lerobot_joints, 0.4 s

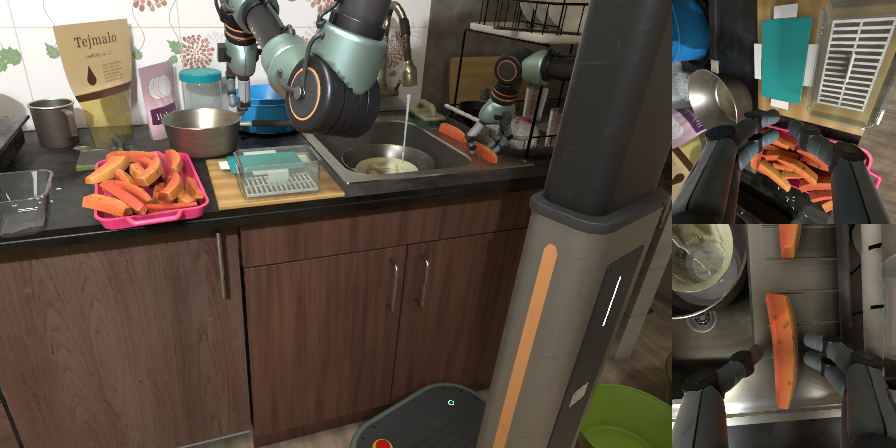R joints -25 19 112 6 -69 117, 352 -349 843, 31 -15 -94, -31 -95 5, 43, tips 0 -31 145, 12 29 146, -12 29 146. L joints 2 14 115 20 -92 -9, 503 260 998, 41 -12 -91, -87 25 -42, 9, tips 0 13 145, 12 -13 147, -12 -13 147. Torso joints 854. Base. Camera -399 689 1238, 71 -54 -46, -59 -81 3
{"right_j1.pos": -25.3, "right_j2.pos": 19.2, "right_j3.pos": 112.0, "right_j4.pos": 5.6, "right_j5.pos": -69.1, "right_j6.pos": 117.3, "right_grip.pos": 34, "right_thumb_x.pos": 0.0, "right_thumb_y.pos": -30.5, "right_thumb_z.pos": 145.3, "right_index_x.pos": 11.5, "right_index_y.pos": 29.0, "right_index_z.pos": 146.4, "right_middle_x.pos": -11.5, "right_middle_y.pos": 29.2, "right_middle_z.pos": 146.4, "left_j1.pos": 2.4, "left_j2.pos": 13.8, "left_j3.pos": 115.4, "left_j4.pos": 19.5, "left_j5.pos": -92.2, "left_j6.pos": -8.5, "left_grip.pos": 7, "left_thumb_x.pos": 0.0, "left_thumb_y.pos": 13.2, "left_thumb_z.pos": 145.1, "left_index_x.pos": 11.5, "left_index_y.pos": -12.7, "left_index_z.pos": 146.9, "left_middle_x.pos": -11.5, "left_middle_y.pos": -12.7, "left_middle_z.pos": 146.9, "t1.pos": 853.6, "forward.pos": 0.0, "left.pos": 0.0, "turn_left.pos": 0.0}

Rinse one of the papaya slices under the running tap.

{"right_j1.pos": -25.3, "right_j2.pos": 19.1, "right_j3.pos": 112.0, "right_j4.pos": 5.5, "right_j5.pos": -69.0, "right_j6.pos": 117.3, "right_grip.pos": 29, "right_thumb_x.pos": 0.0, "right_thumb_y.pos": -25.5, "right_thumb_z.pos": 145.3, "right_index_x.pos": 11.5, "right_index_y.pos": 24.0, "right_index_z.pos": 146.4, "right_middle_x.pos": -11.5, "right_middle_y.pos": 24.2, "right_middle_z.pos": 146.4, "left_j1.pos": 2.4, "left_j2.pos": 13.8, "left_j3.pos": 115.4, "left_j4.pos": 19.6, "left_j5.pos": -92.2, "left_j6.pos": -8.5, "left_grip.pos": 7, "left_thumb_x.pos": 0.0, "left_thumb_y.pos": 12.8, "left_thumb_z.pos": 145.3, "left_index_x.pos": 11.5, "left_index_y.pos": -12.2, "left_index_z.pos": 147.2, "left_middle_x.pos": -11.5, "left_middle_y.pos": -12.2, "left_middle_z.pos": 147.2, "t1.pos": 853.6, "forward.pos": 0.0, "left.pos": 0.2, "turn_left.pos": 0.0}
